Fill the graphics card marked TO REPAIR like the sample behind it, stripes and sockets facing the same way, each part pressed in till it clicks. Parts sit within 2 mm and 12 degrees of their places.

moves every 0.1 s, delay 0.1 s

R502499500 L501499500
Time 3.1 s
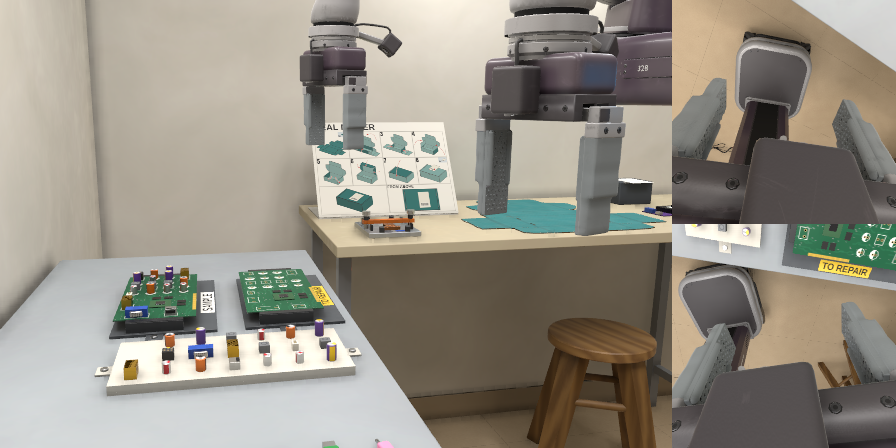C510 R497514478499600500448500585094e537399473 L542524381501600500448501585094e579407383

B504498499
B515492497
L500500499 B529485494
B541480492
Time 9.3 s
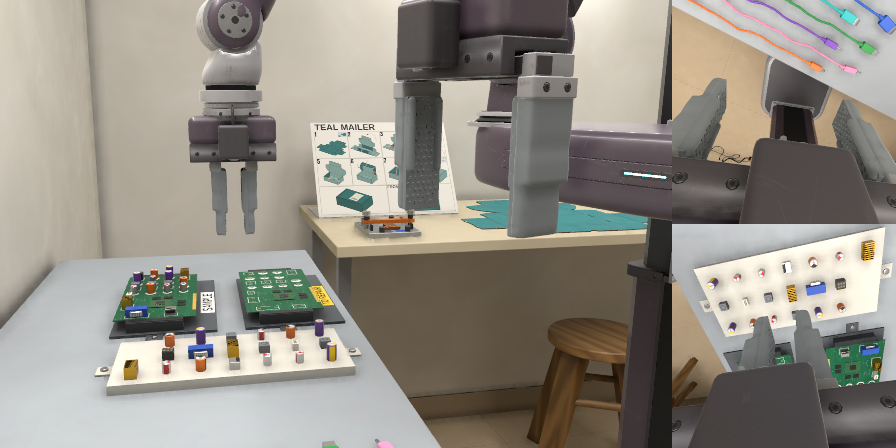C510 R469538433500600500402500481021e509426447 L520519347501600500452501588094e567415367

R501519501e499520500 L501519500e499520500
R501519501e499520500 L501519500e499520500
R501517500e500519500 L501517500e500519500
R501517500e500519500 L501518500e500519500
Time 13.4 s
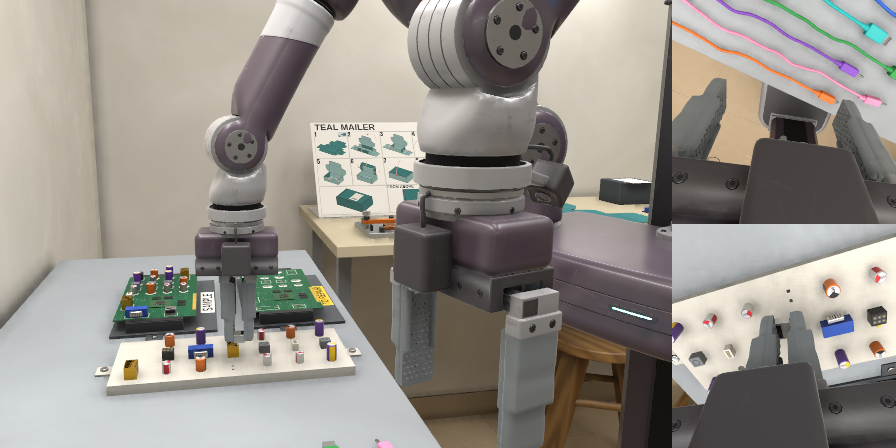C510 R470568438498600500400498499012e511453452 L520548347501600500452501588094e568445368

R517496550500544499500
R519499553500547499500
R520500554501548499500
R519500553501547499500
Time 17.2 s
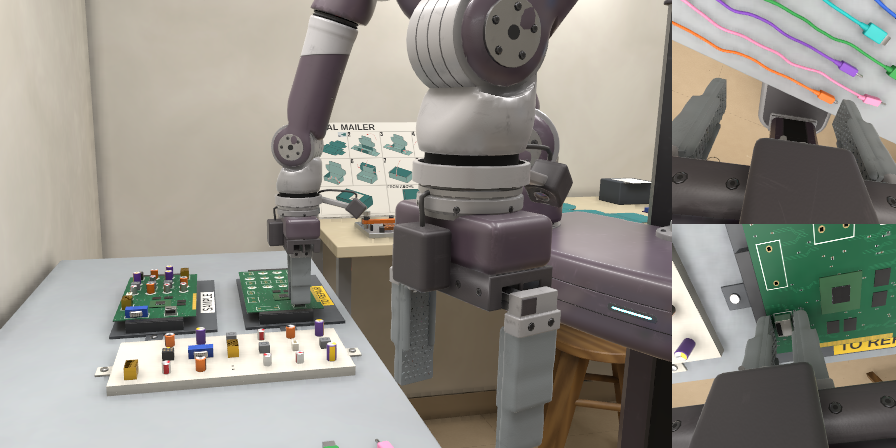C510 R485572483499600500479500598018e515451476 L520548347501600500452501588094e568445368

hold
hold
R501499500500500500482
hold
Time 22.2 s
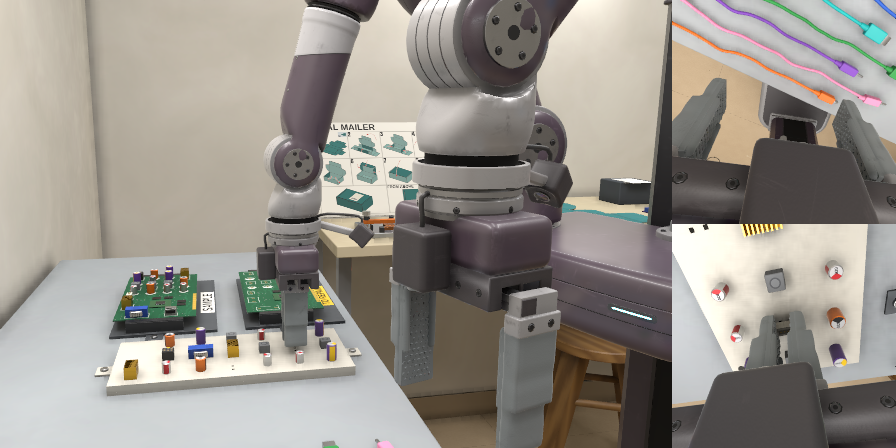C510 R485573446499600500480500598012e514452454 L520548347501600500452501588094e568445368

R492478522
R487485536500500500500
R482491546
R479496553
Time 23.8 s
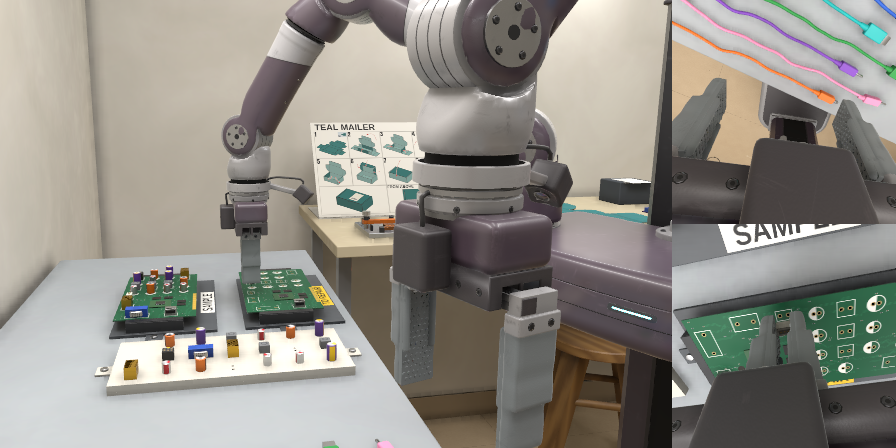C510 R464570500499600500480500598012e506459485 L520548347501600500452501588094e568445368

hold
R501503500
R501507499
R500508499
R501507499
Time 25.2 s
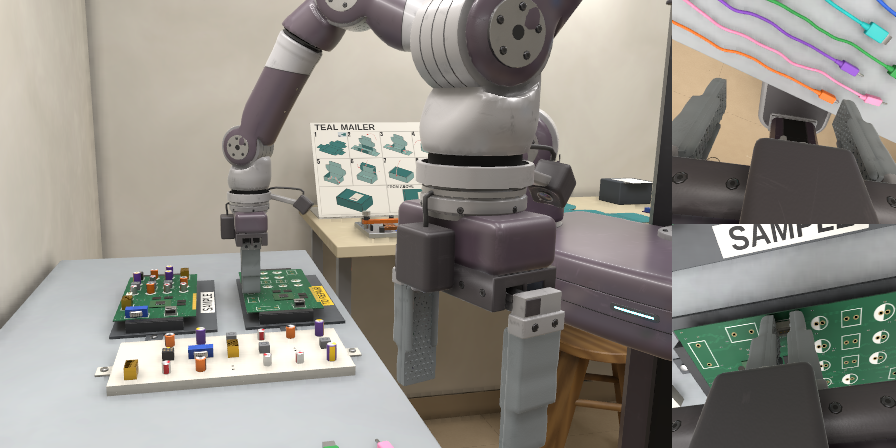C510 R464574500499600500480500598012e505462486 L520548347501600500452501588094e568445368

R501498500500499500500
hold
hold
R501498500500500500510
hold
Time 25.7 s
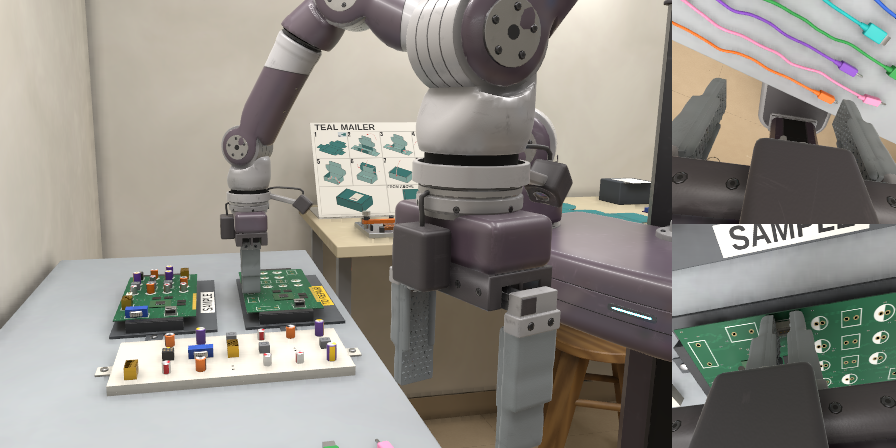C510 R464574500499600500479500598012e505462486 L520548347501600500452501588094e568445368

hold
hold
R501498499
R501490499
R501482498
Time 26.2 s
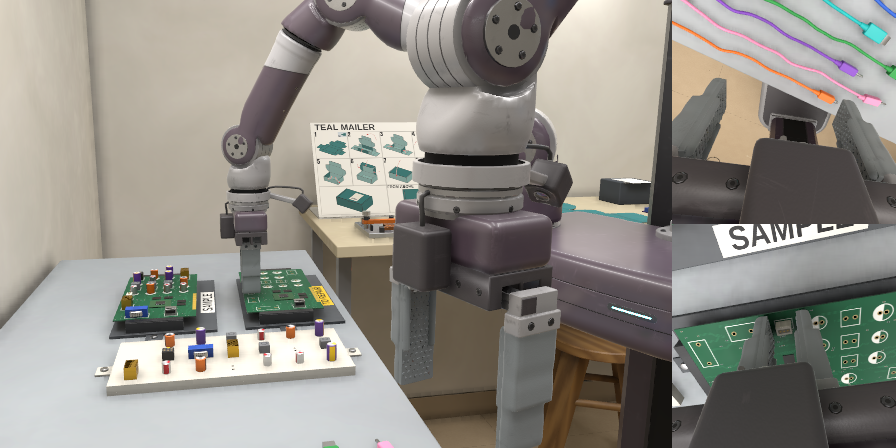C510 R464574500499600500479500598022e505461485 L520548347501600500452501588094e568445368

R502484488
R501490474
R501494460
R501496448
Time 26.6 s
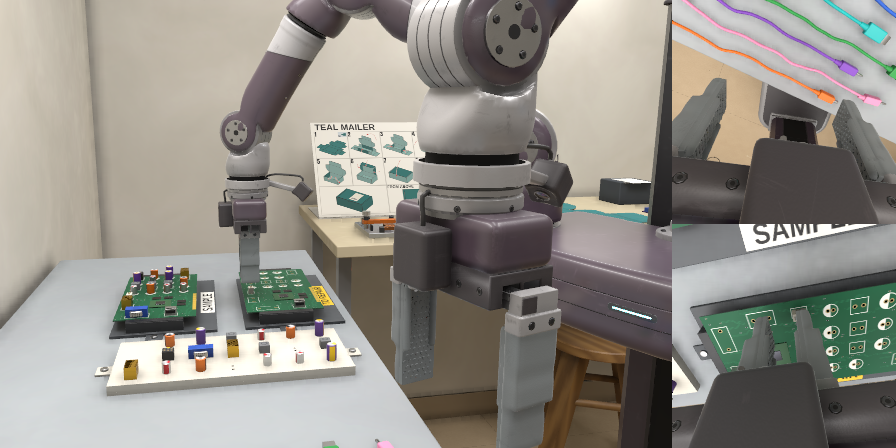C510 R464568492499600500479500598022e507457479 L520548347501600500452501588094e568445368

R501497440
R502499438
R501501443
R501502452
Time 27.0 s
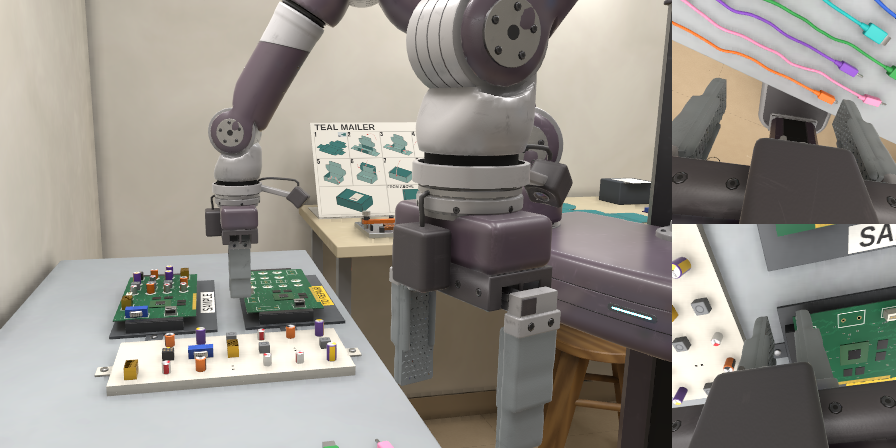C510 R464568467499600501479499598022e507456465 L520548347501600500452501588094e568445368

R501506465
R501509477
R501506488
R501502496
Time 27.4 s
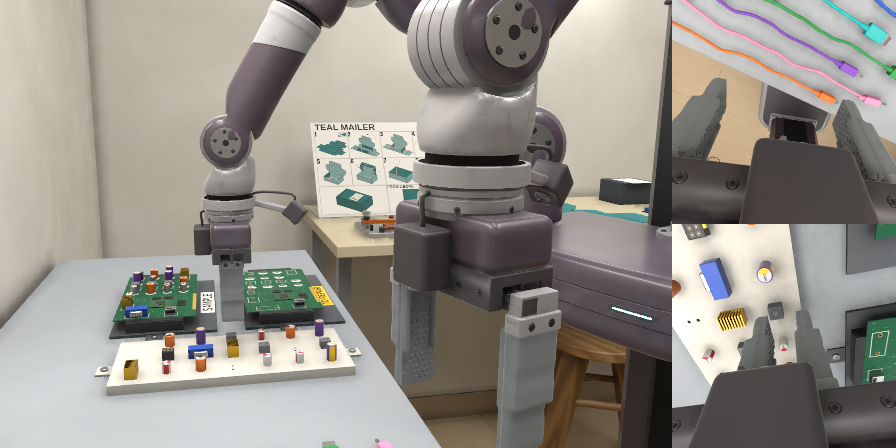C510 R464571453499600500479500598022e506458459 L520548347501600500452501588094e568445368

hold
hold
R501507500
R500514500
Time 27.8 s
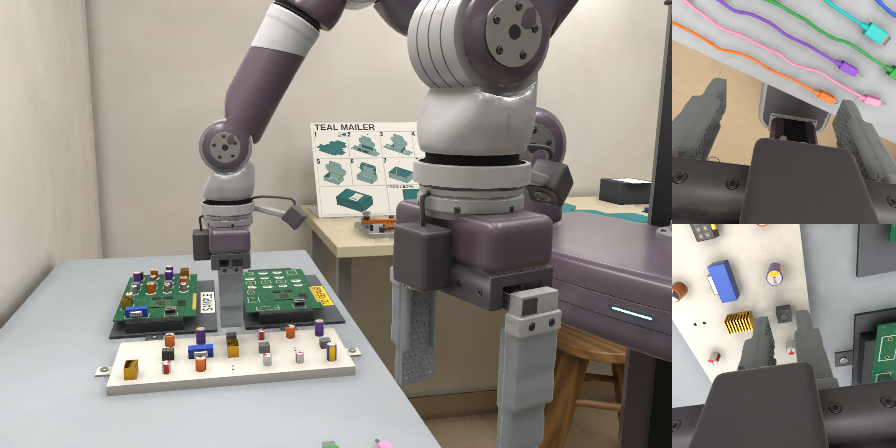C510 R464571453499600500479500598022e505459459 L520548347501600500452501588094e568445368

R500513500
R501509500
hold
R501500500
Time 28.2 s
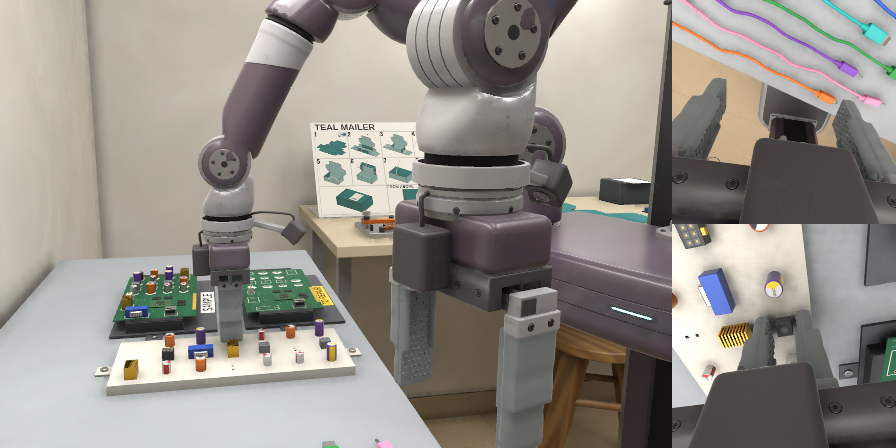C510 R463577453499600500479500598022e503461458 L520548347501600500452501588094e568445368

hold
hold
R501499500500500500478
hold
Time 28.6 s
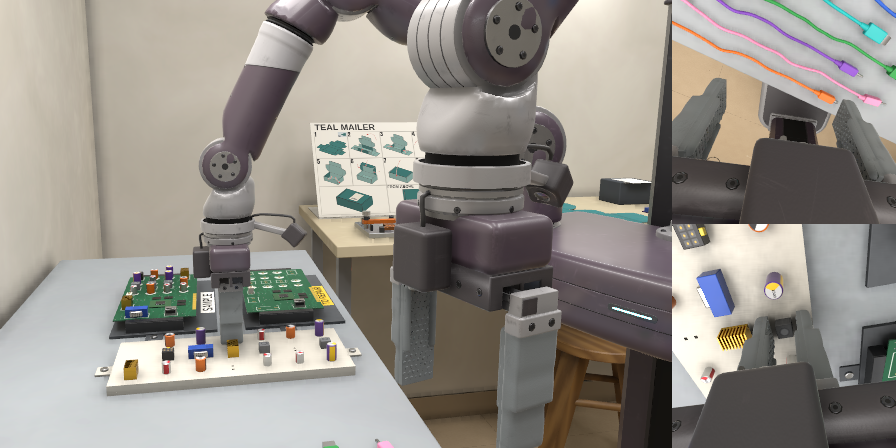C510 R463577453499600500479500598013e503461458 L520548347501600500452501588094e568445368

hold
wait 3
R501488500
R501478500
R501478500
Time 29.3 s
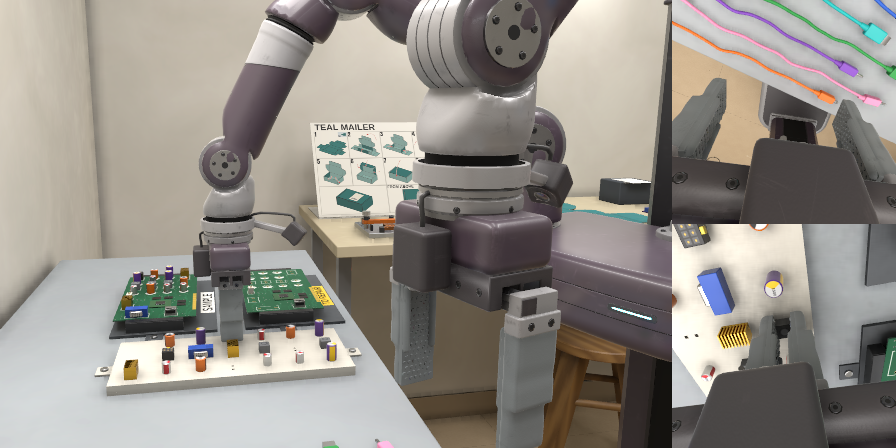C510 R463574453499600500479500598012e505458459 L520548347501600500452501588094e568445368

R502483500500500500500
R501490500
hold
hold
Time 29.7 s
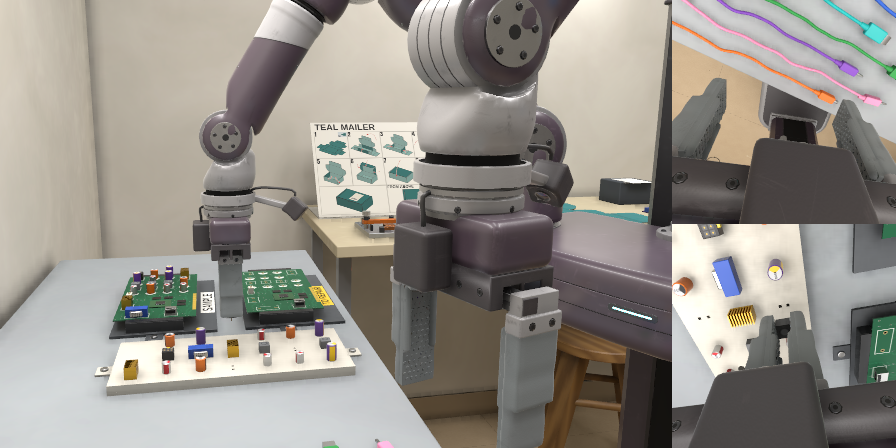C510 R464568453499600500479500598012e507456459 L520548347501600500452501588094e568445368

hold
R502496512
R503493527
R504494542
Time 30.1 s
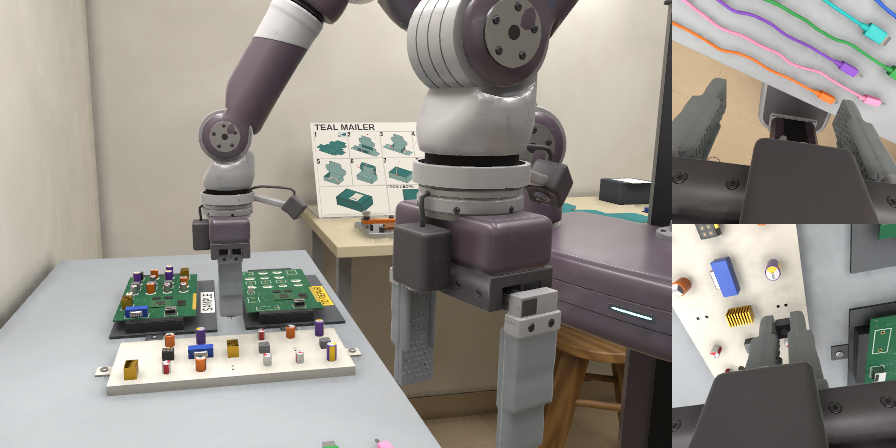C510 R464567456499600499479500598012e508455462 L520548347501600500452501588094e568445368

R506497554
R506498561
R506499565
R506499566
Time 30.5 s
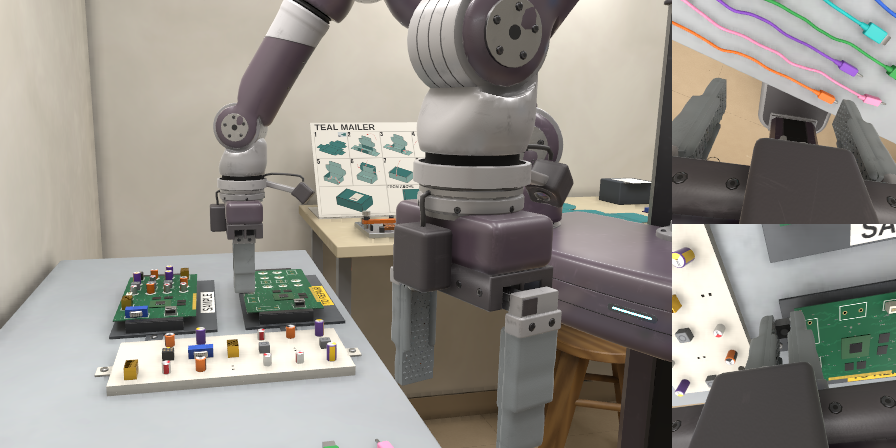C510 R466566480499600499479501598012e510454476 L520548347501600500452501588094e568445368

R506499565
R505501559
R505504550
R504508536
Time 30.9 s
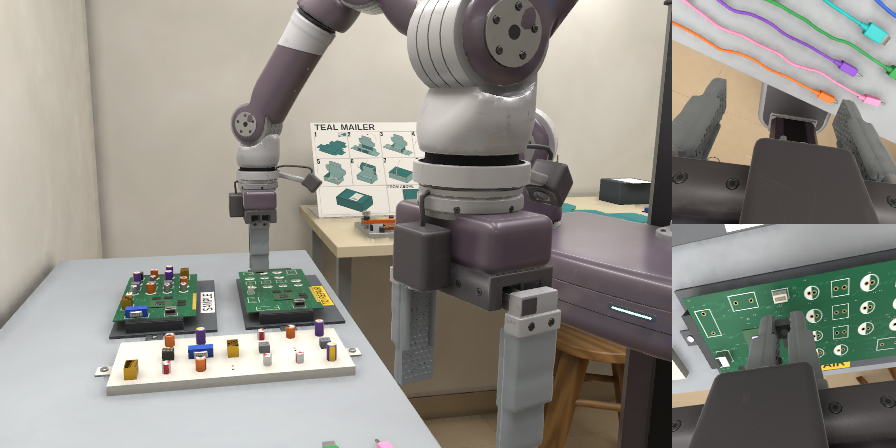C510 R468566507499600499479501598012e510457490 L520548347501600500452501588094e568445368

R503511524
R502508512
hold
hold
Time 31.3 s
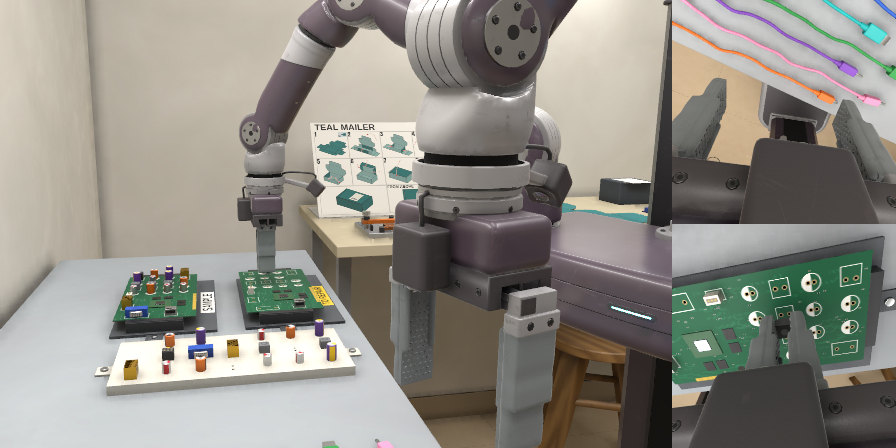C510 R468570516499600500479500598012e509460494 L520548347501600500452501588094e568445368

hold
hold
R501503500
R501507499
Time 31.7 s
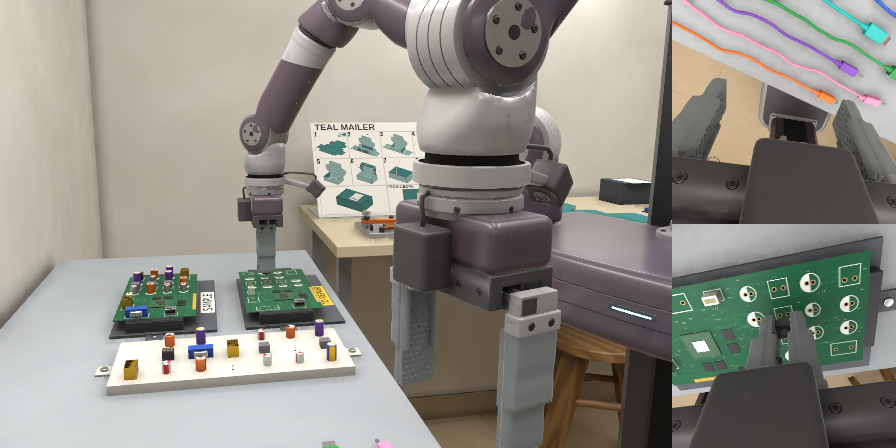C510 R468570516499600500479500598012e509461494 L520548347501600500452501588094e568445368

R501508499
R501507499
R501504500
R501500500
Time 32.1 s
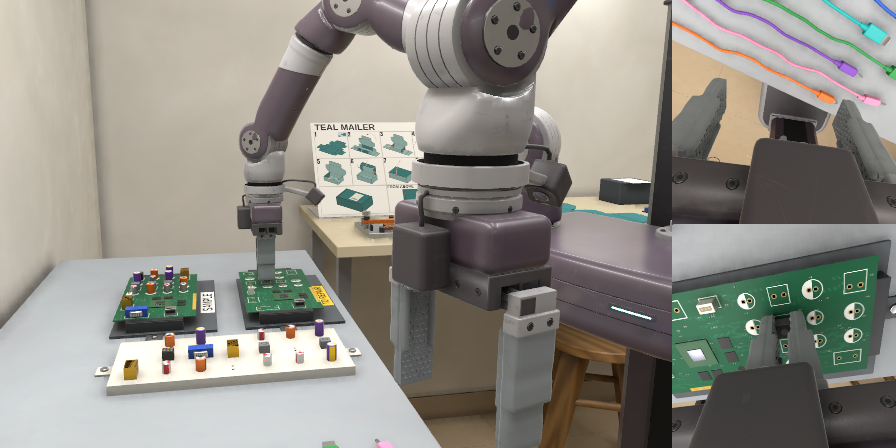C510 R468574516499600500479500598012e508463494 L520548347501600500452501588094e568445368

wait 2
R501505500
R501508500
R501504500
R501499500
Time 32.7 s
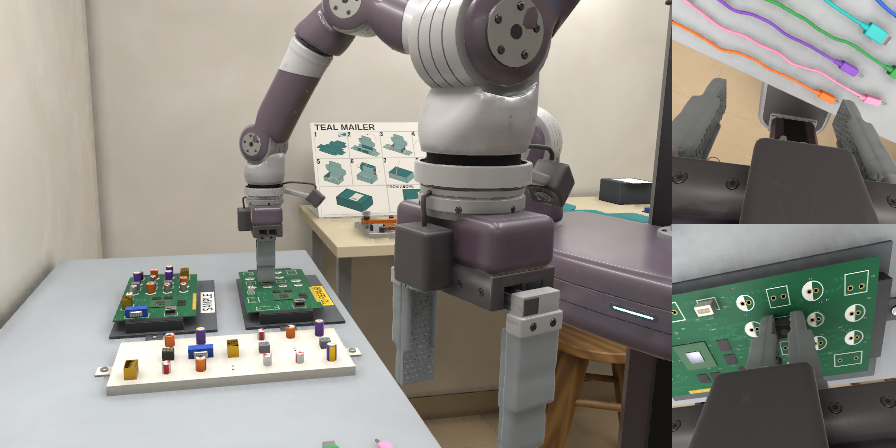C510 R468574516499600500479500598012e507463495 L520548347501600500452500588094e568445368

R501498500
hold
hold
R501498500500500500510
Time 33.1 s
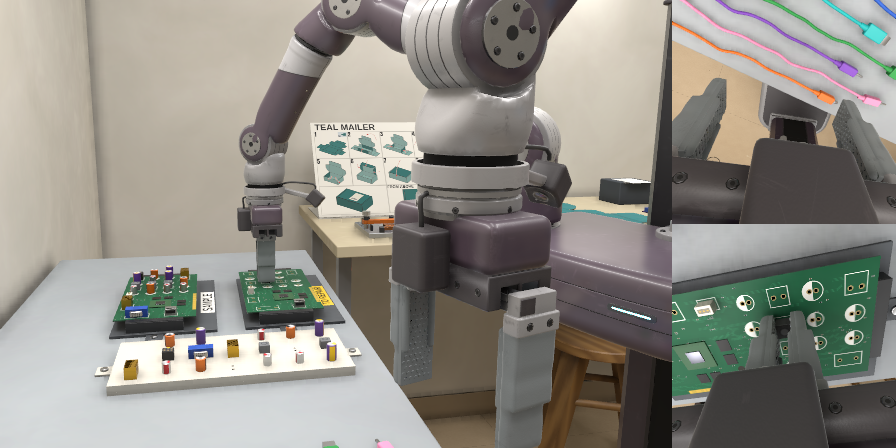C510 R468574516499600500479500598012e508463494 L520548347501600500452501588094e568445368

R501498500500500500509
R501497499
R501490499
R502482498
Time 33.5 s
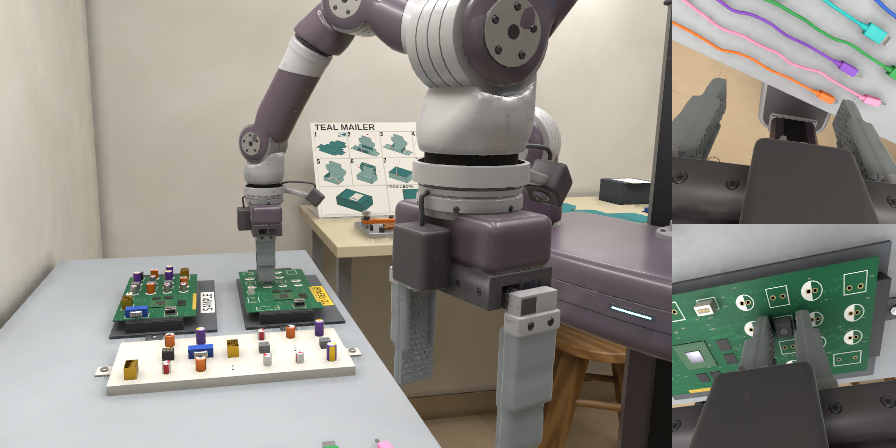C510 R468574516499600500479500598021e508462494 L520548347501600500452501588094e568445368

R503484488
R504490476
R505495462
R506497451
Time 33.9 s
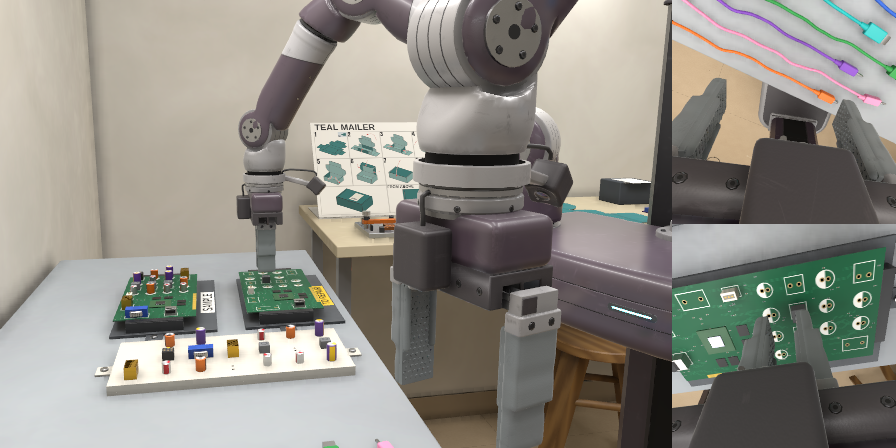C510 R469568508499600500479499598021e511457488 L520548347501600500452501588094e568445368

R507498443e500488471 Le500501500
R508498440
R508499439
R508500439
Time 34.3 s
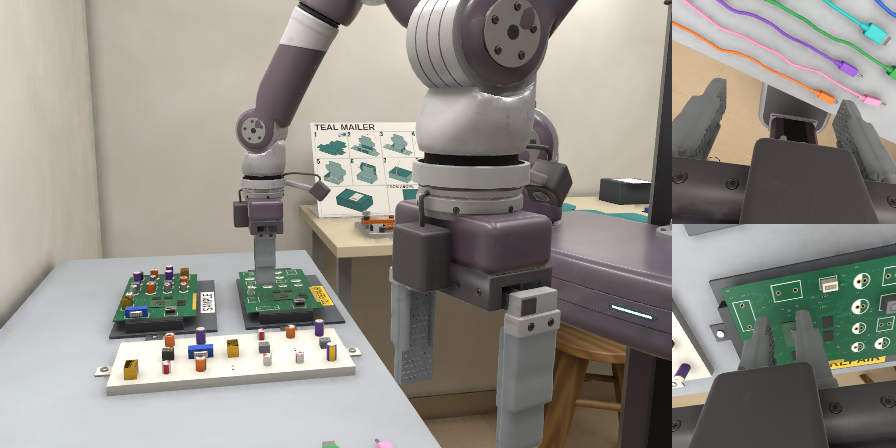C510 R471567484499600501479499598021e511452474 L520548347501600500452501588094e568445368

R507499439
R507499440
R507501445
R506502454
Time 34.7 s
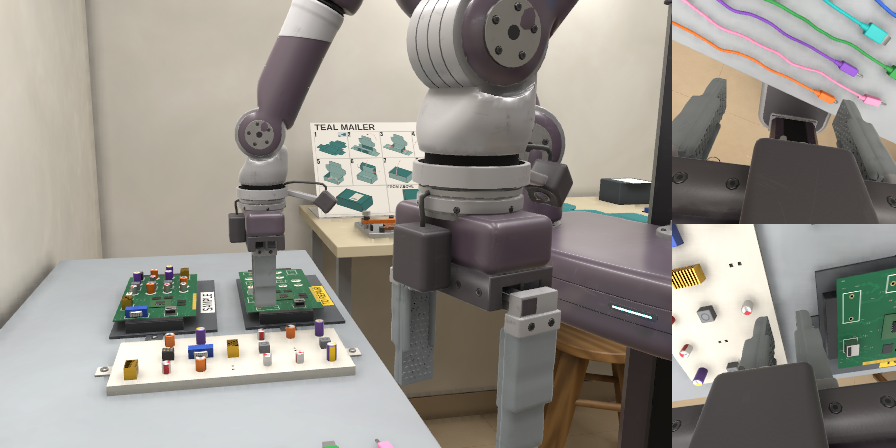C510 R474568458499600501479499598021e512452460 L520548347501600500452501588094e568445368

R504506466
R503509478
R502507489
hold
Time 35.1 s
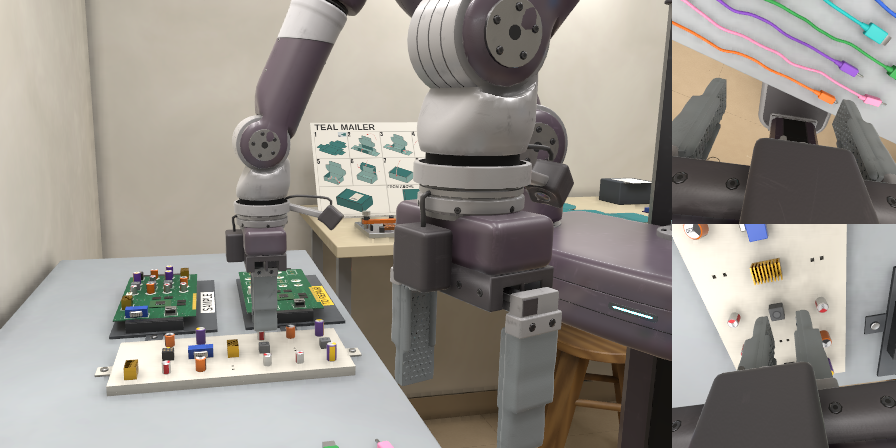C510 R476571445499600500479500598021e511454453 L520548347501600500452501588094e568445368

hold
hold
R500507500
R500514499
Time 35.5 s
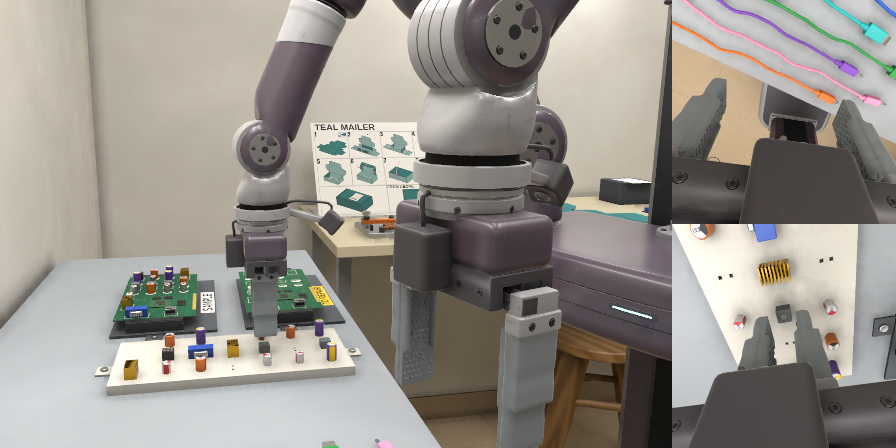C510 R476571444499600500479500598021e510455453 L520548347501600500452501588094e568445368

R501514500
R501509500
hold
R501500500
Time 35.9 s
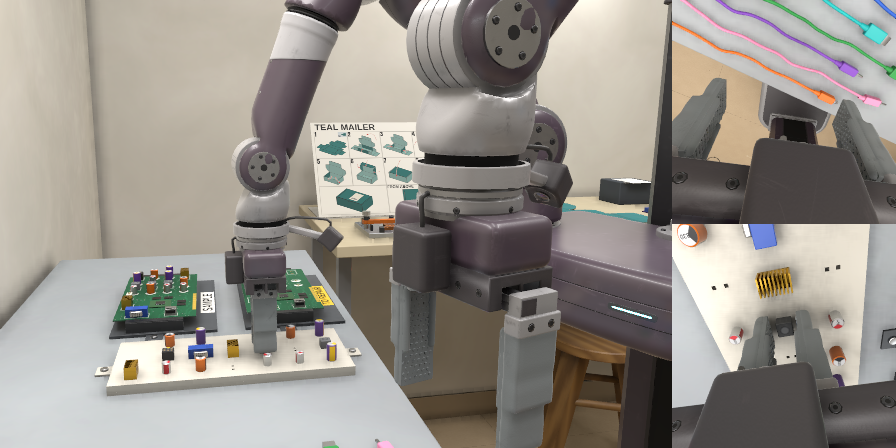C510 R475577444500600500479500598021e508458453 L520548347501600500452501588094e568445368

hold
hold
R501499500500500500479
hold
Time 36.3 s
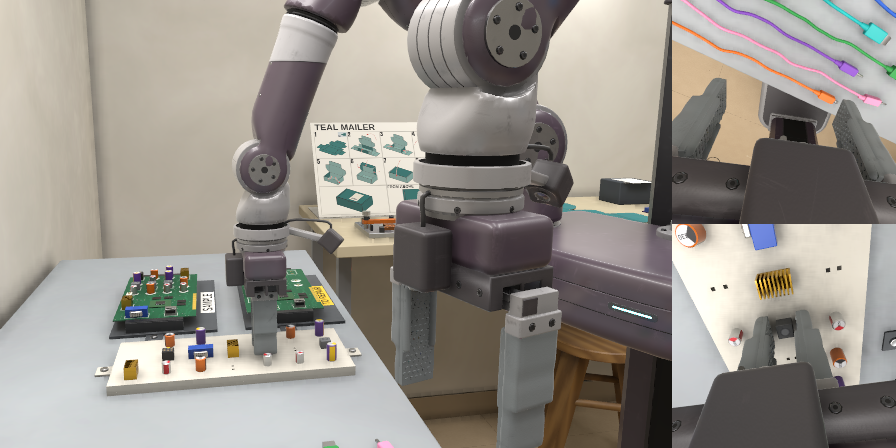C510 R476577444499600500479500598019e508458453 L520548347501600500452501588094e568445368

hold
hold
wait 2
R500488500
R501478500
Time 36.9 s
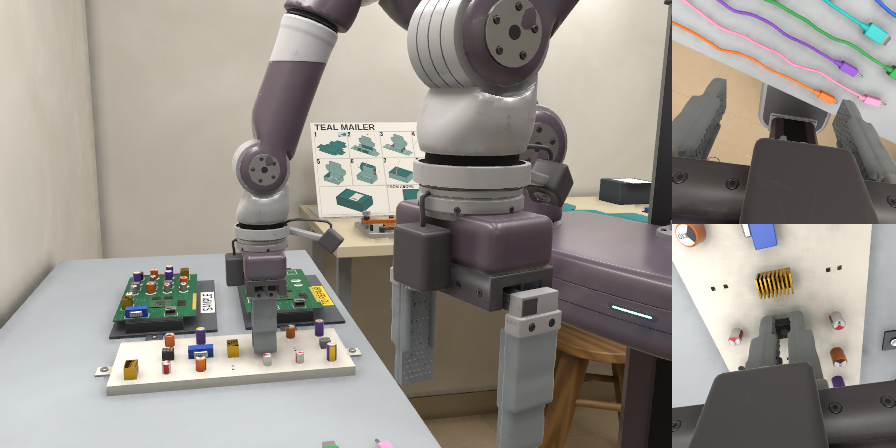C510 R475575444499600500479500598012e509456453 L520548347501600500452501588094e568445368

R502478501
R502483501500500500500
R500490500
hold
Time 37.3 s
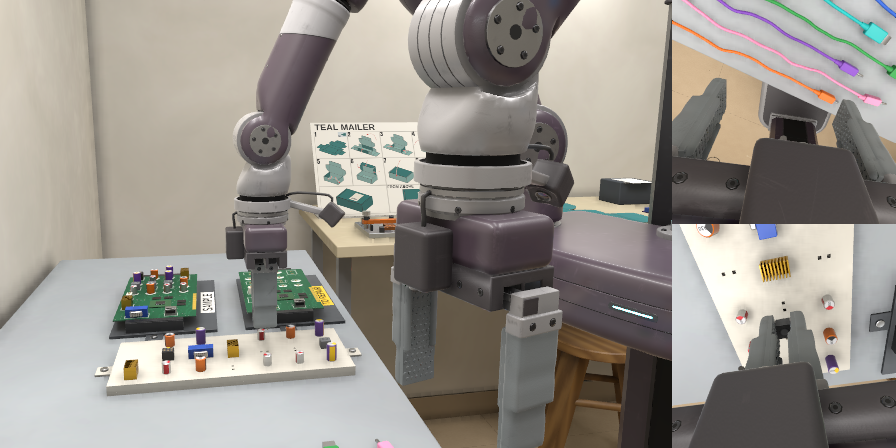C510 R476568444499600499479500598012e513452454 L520548347501600500452501588094e568445368

hold
hold
R501496512500507500500
R501493526500515500500
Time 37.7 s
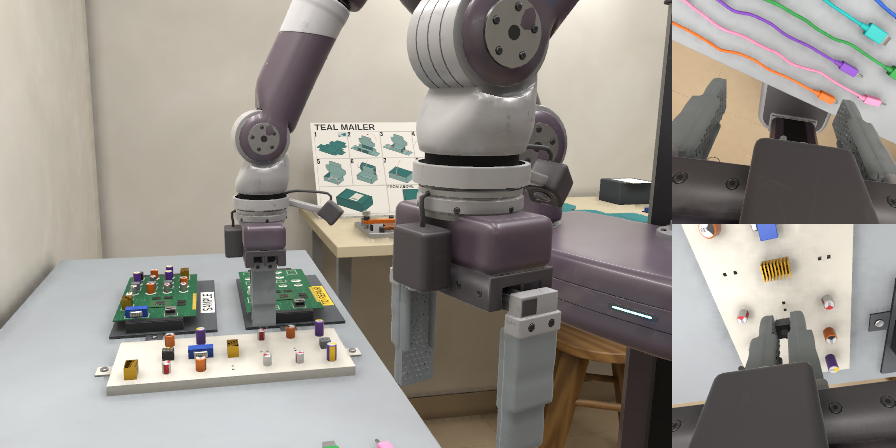C510 R475567446499600500483500599012e513452455 L520548347501600500452501588094e568445368

R501494540500524500500
R501497550500531500500
R500499557501536500500
R500499561501538500500
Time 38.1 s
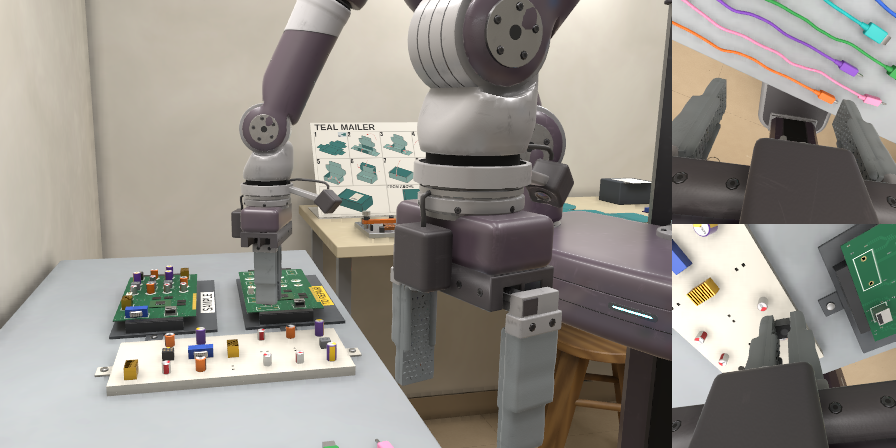C510 R475566466499600499527502596012e514450467 L520548347501600500452501588094e568445368

R500499563501539500500
R500499563501539500500
R500499563501539499500
R500500562502539499500
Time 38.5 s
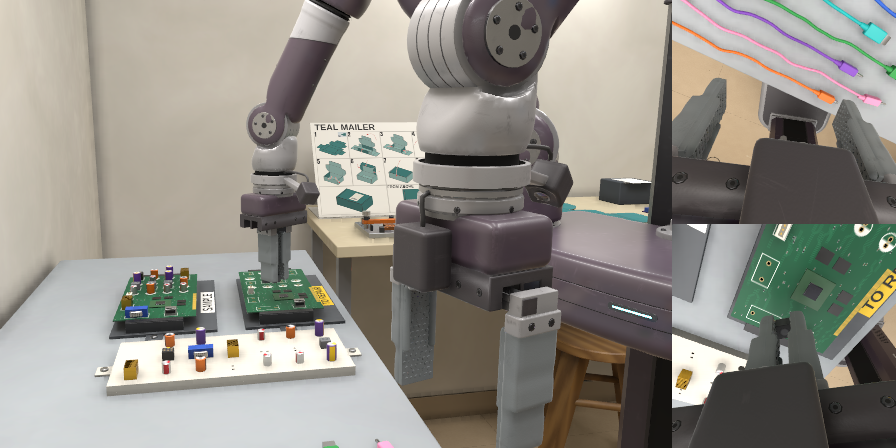C510 R475566494499600498575502566012e514452482 L520548347501600500452501588094e568445368

R501501556502535500500
R501503547501529500500
R500508534501522500500
R501512522501514500500
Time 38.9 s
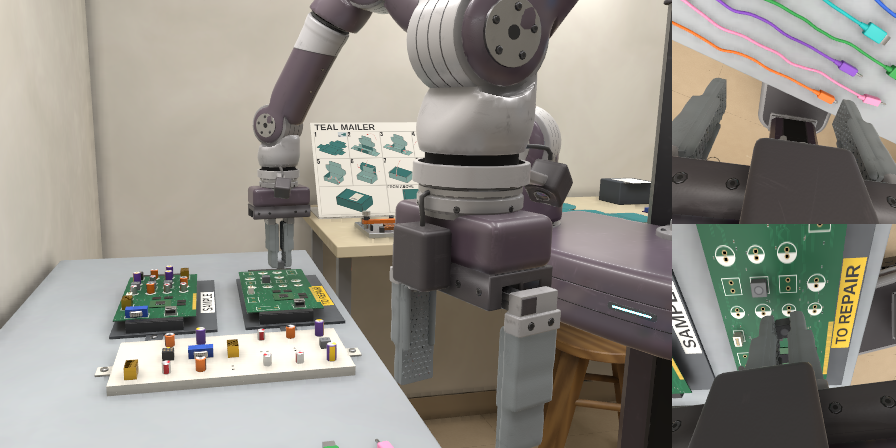C510 R475568514499600499596501527012e513456493 L520548347501600500452501588094e568445368

R501508511501507500500
R501502504
hold
hold
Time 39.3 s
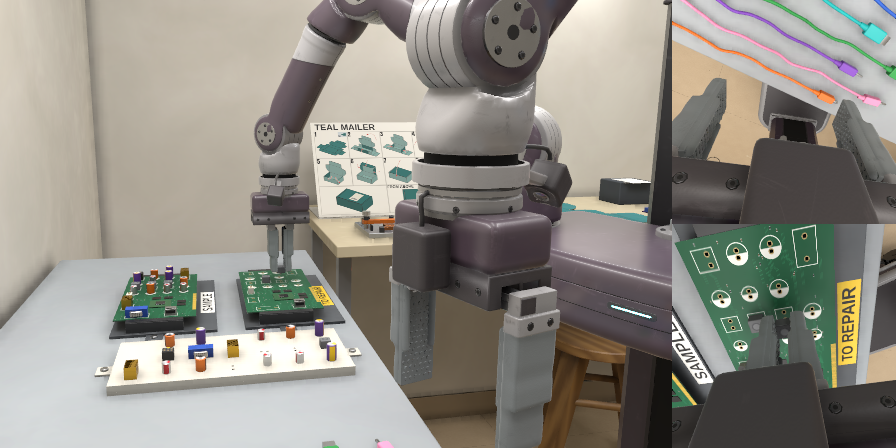C510 R475570517499600500598501521012e512458495 L520548347501600500452501588094e568445368

hold
hold
R501503499
R501507499
R501508499501500501500
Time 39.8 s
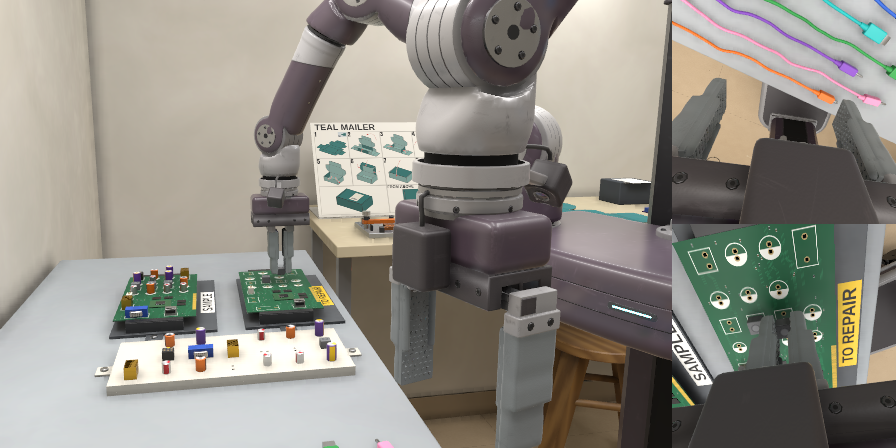C510 R475572517500600500598500521012e511459495 L520548347501600500452501588094e568445368

R501507500
R502508499
R501508499
R502504499
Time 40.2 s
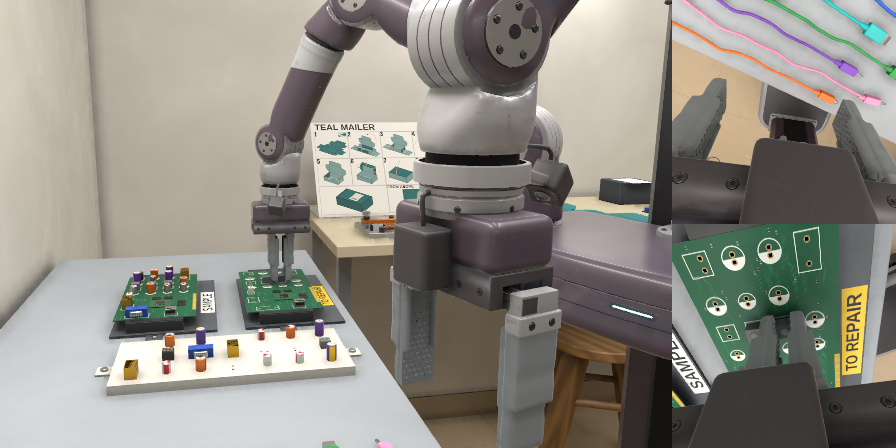C510 R475574517498600501598501521012e510461496 L520548347501600500452501588094e568445368

R501499500
R501498499
hold
hold
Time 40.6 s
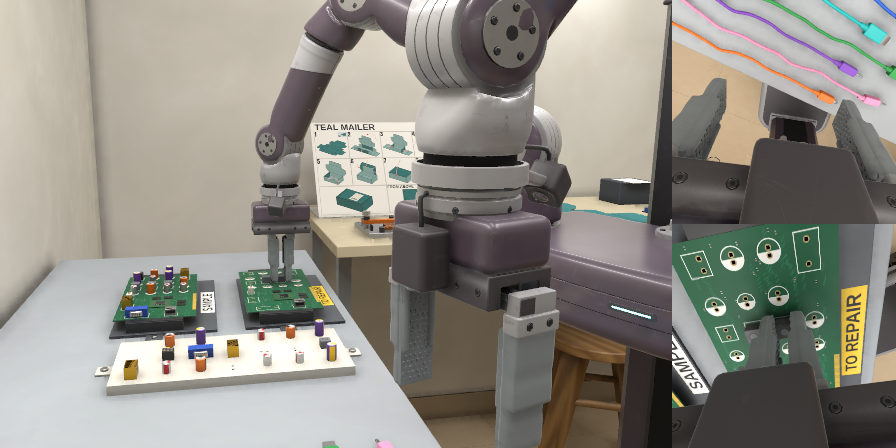C510 R475574517499600501598501521012e511460496 L520548347501600500452501588094e568445368

R501498499500500500510
R501498499500500500503
R500493499
R501485500
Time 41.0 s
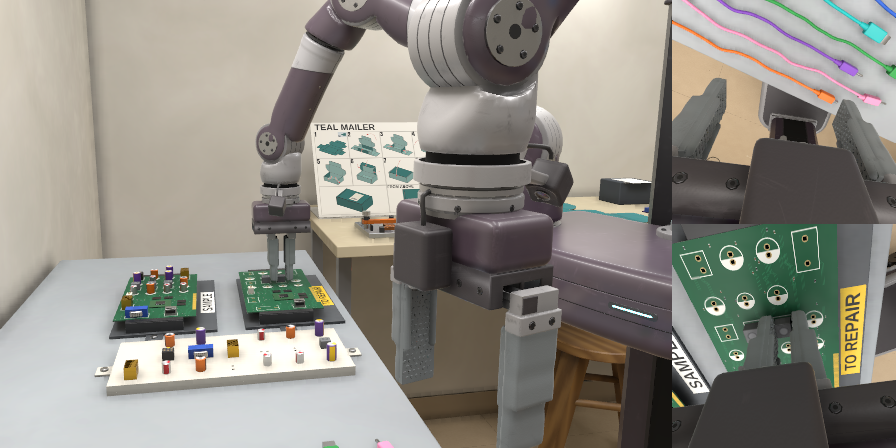C510 R475573517499600501598501521015e511460495 L520548347501600500452501588094e568445368

R503483494500496500500
R507487483500489500500
R510492470500481500500
R514495458499472500500
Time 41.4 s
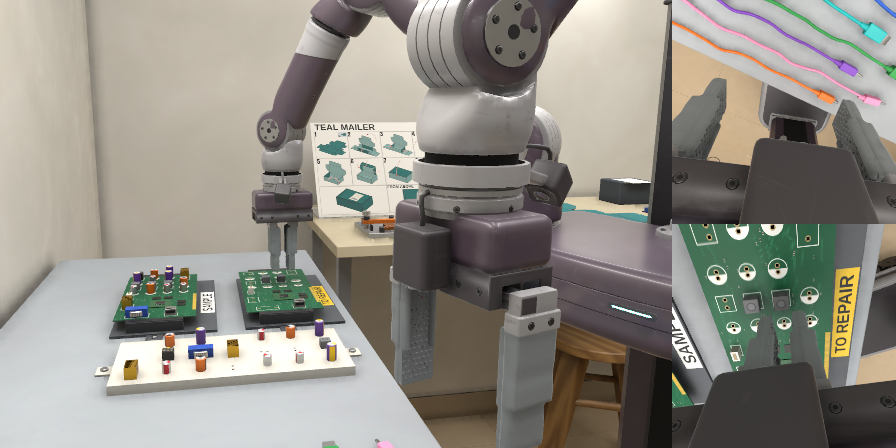C510 R477568510499600501593501536015e514455490 L520548347501600500452501588094e568445368

R516497449499466500500
R518499444500463500500
R519500441500462500500
R519499441499461500500
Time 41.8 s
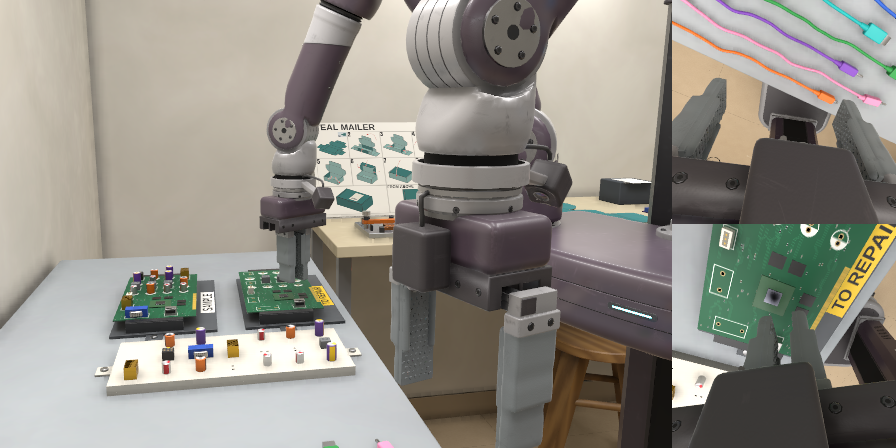C510 R484568486498600501561500579015e518449477 L520548347501600500452501588094e568445368

R519499441499461499500
R519499441499461499500
R519500445499464500500e504495470 Le500501500
R516501452499468500500
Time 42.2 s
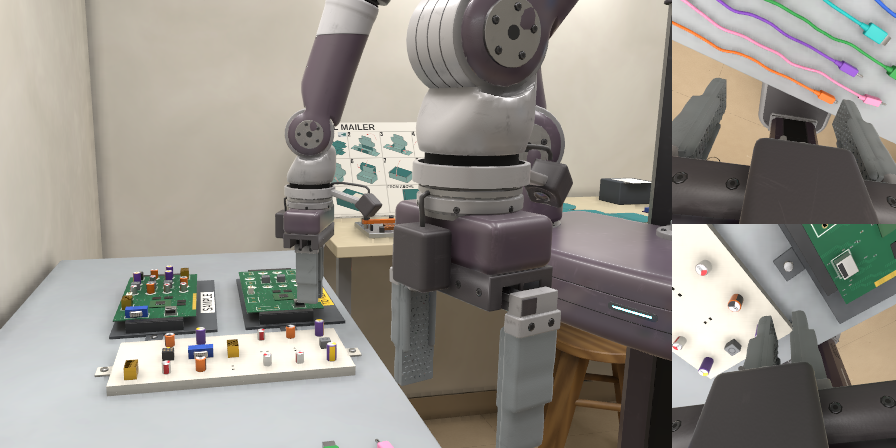C510 R491568461498600501509499600015e521447463 L520548347501600500452501588094e568446368

R513505462499474499500
R509509473499482499500
R505508484498490500500
R503504493498496500500
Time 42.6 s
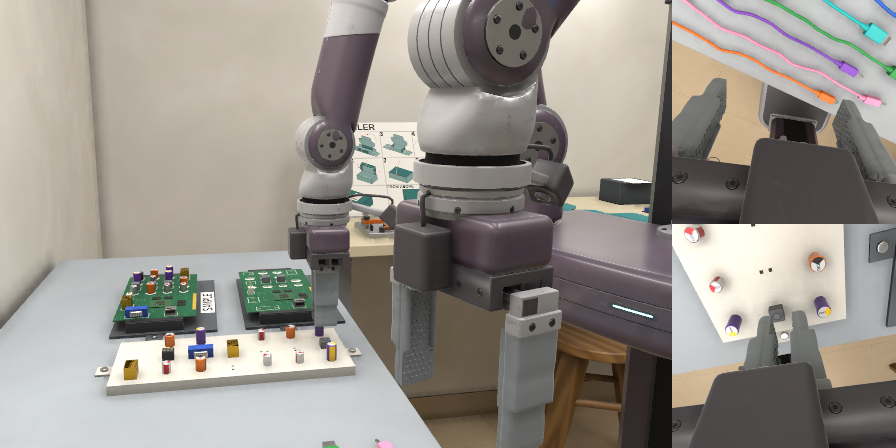C510 R495571449499600500480500598015e520448455 L520548347501600500452501588094e568446368

R502500499499499500500
hold
hold
R500500500500500500505
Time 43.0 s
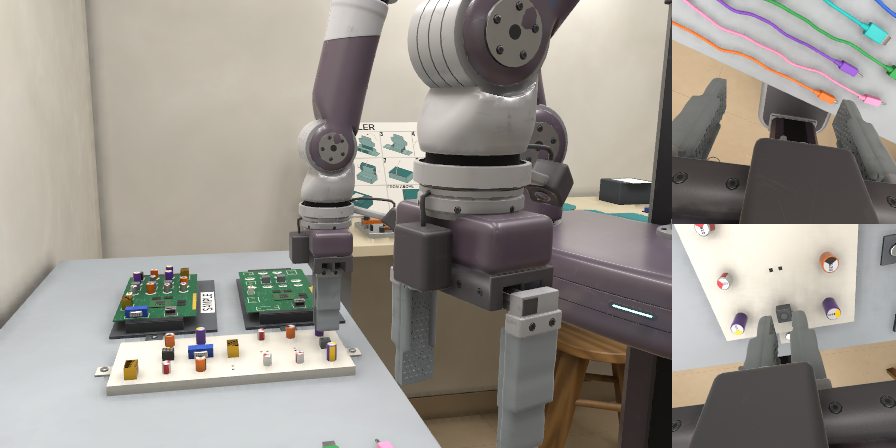C510 R495571448499600499479500598015e520448455 L520548347501600500452501588094e568446368

hold
R501499500
hold
R501503500
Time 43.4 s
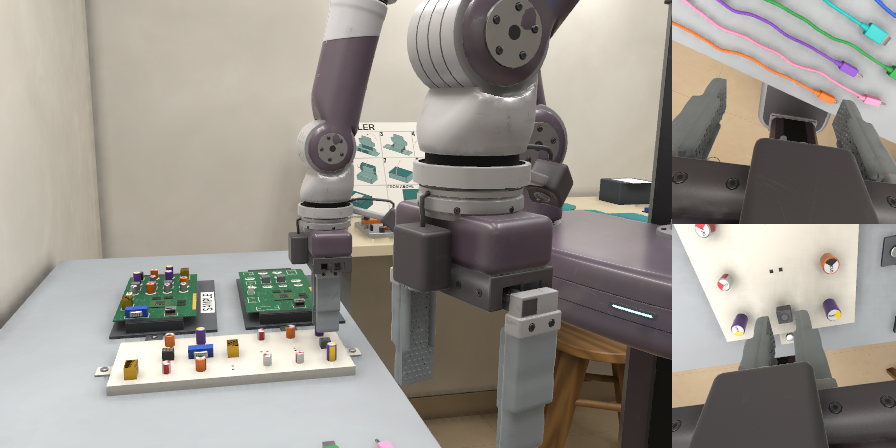C510 R495571448499600499479500598020e520448455 L520548347501600500452501588094e568446368

R501511500
R501514500
R500511500
R501506500
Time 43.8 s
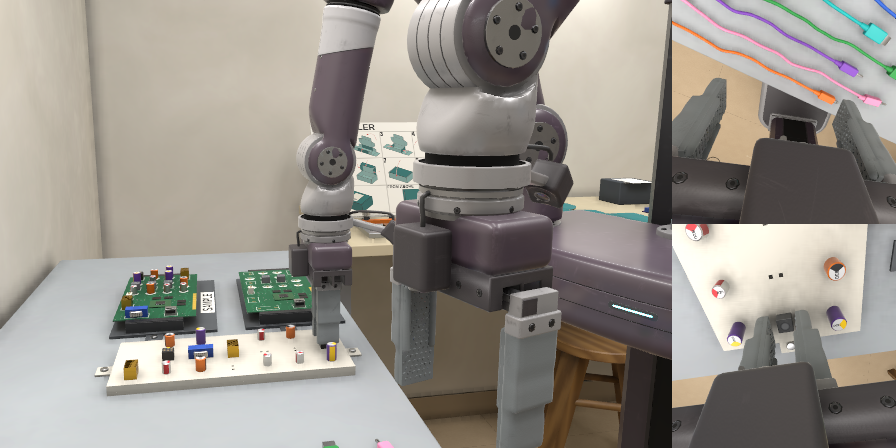C510 R495576448499600500479500598020e516452454 L520548347501600500452501588094e568446368

R501502500
hold
hold
R501499501500500500480
hold
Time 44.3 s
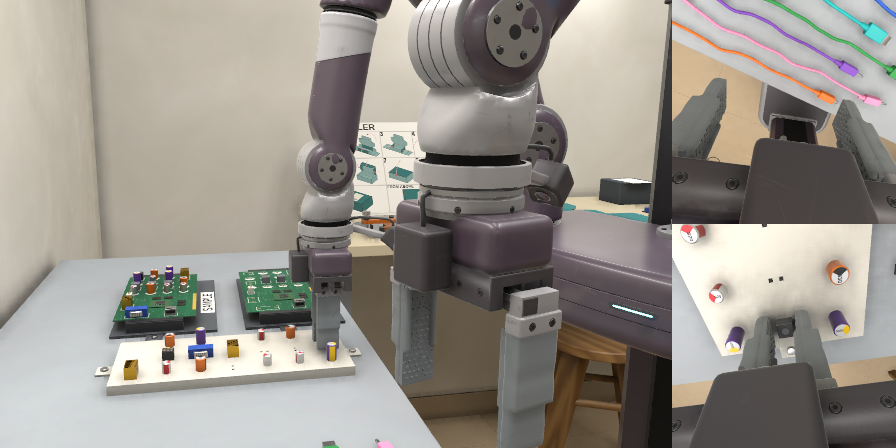C510 R495577448499600499479500598020e515452454 L520548347501600500452501588094e568446368

hold
hold
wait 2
R501489500
R501479500
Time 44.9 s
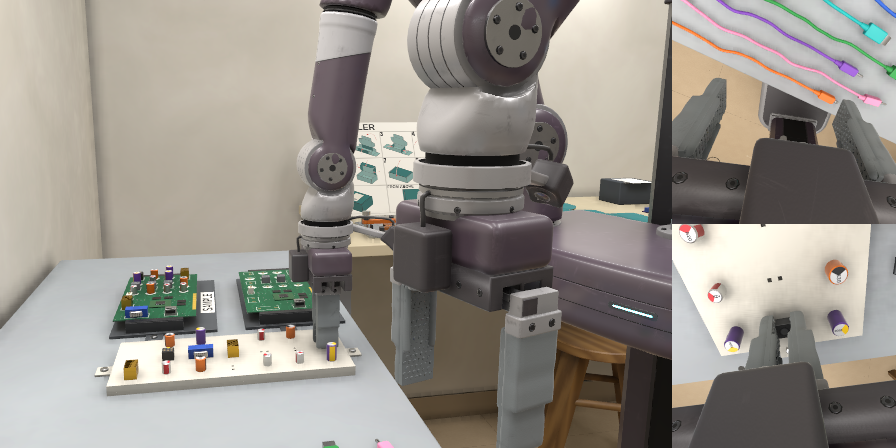C510 R495576448499600500479500598012e516451454 L520548347501600500452501588094e568446368

R501477500
R501482500
R500490500
hold
